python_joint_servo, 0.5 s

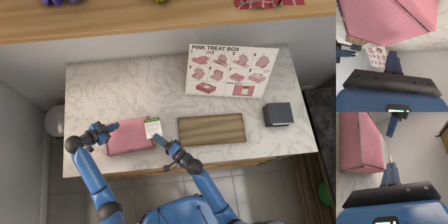R joints -15 -8 115 40 -28 56, 556 -19 142, 84 54 -8, 11 -2 99, 0. L joints 11 33 80 53 -95 -66, 670 146 136, 29 -75 -59, 93 36 0, 0. Torso joints 643. Base. Camera 298 4 1292, 30 -9 -95, -32 -95 0
right.servo_j([-0.262, -0.145, 2.012, 0.704, -0.482, 0.974])
right.gripper.move(0.000)
left.servo_j([0.186, 0.570, 1.393, 0.924, -1.662, -1.146])
left.gripper.move(0.000)
torso.move(0.643)
base.move(0.000, 0.000, 0.000)

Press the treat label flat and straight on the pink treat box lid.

right.servo_j([-0.513, 0.019, 1.823, 0.201, -0.382, 1.461])
left.servo_j([0.185, 0.570, 1.394, 0.924, -1.663, -1.145])
